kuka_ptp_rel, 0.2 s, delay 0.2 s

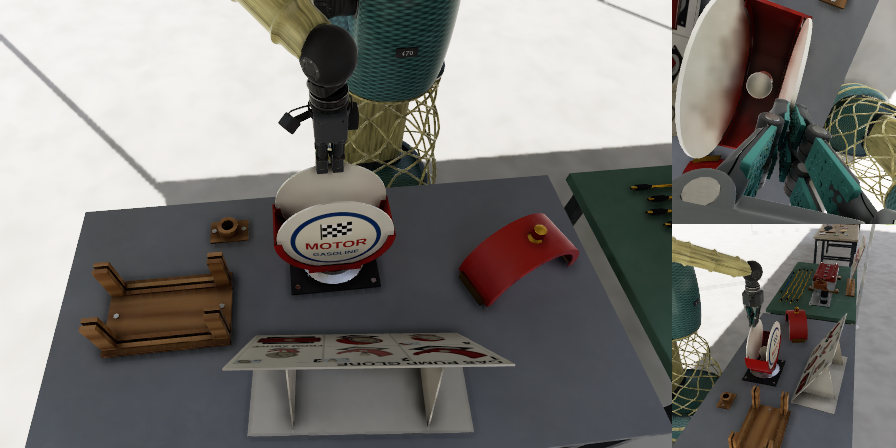R joints 155 40 29 116 -51 -68 -46, 629 -264 278, -1 0 -100, -100 4 1, 4. Torso joints 528. Camera 1211 -341 913, -57 9 -82, 14 99 1

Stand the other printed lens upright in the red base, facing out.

PTP_REL {A1 0.03, A2 0.06, A3 -0.02, A4 0.02, A5 -0.02, A6 -0.01, A7 -0.02}
GRIP(22.0)
